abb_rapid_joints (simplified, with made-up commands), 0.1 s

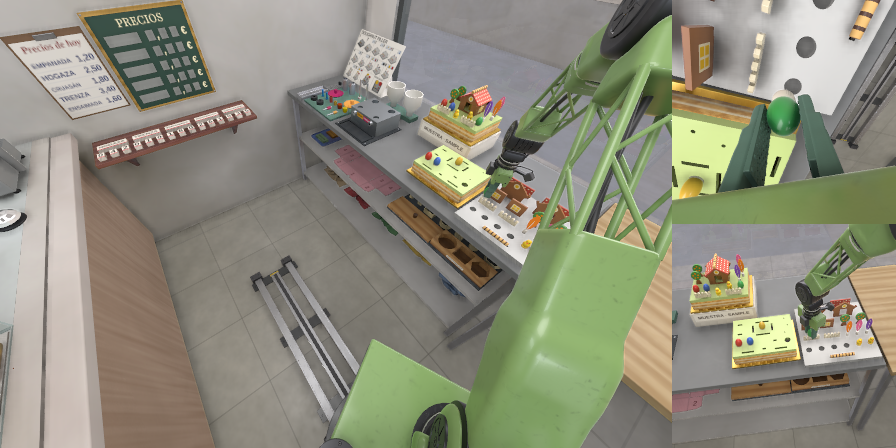R joints -3 45 101 0 34 90, 873 41 84, 0 0 -100, -100 -6 0, 28. Torso joints 664. Camera 6 230 760, 54 29 -79, 47 -88 0
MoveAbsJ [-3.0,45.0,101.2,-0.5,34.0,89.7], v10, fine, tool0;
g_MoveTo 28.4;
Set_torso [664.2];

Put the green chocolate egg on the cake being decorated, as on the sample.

MoveAbsJ [-5.7,46.4,96.2,-0.3,37.3,92.2], v400, fine, tool0;
g_MoveTo 26.5;
